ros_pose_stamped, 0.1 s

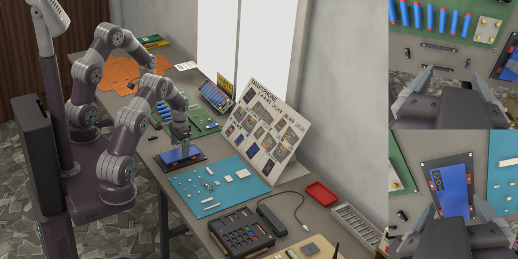R 436 99 50, 0 -1 -100, 2 -100 1, 94. L 407 349 134, 0 0 -100, 0 -100 0, 94. Base. Camera -308 -1447 1354, 38 72 -58, 89 -46 0
right_pose: {position: {x: 0.4363, y: 0.0987, z: 0.0495}, orientation: {x: 1.000, y: 0.008, z: -0.002, w: 0.003}}
right_gripper: {position: 0.0940}
left_pose: {position: {x: 0.4070, y: 0.3488, z: 0.1345}, orientation: {x: 1.000, y: 0.000, z: -0.001, w: 0.000}}
left_gripper: {position: 0.0940}
base: {forward: 0.0000, left: 0.0000, turn_left: 0.000}

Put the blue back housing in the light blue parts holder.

right_pose: {position: {x: 0.4363, y: 0.0978, z: 0.0425}, orientation: {x: 1.000, y: 0.008, z: 0.000, w: -0.001}}
left_pose: {position: {x: 0.4070, y: 0.3488, z: 0.1343}, orientation: {x: 1.000, y: 0.000, z: -0.001, w: 0.000}}
base: {forward: 0.0000, left: -0.0001, turn_left: 0.000}
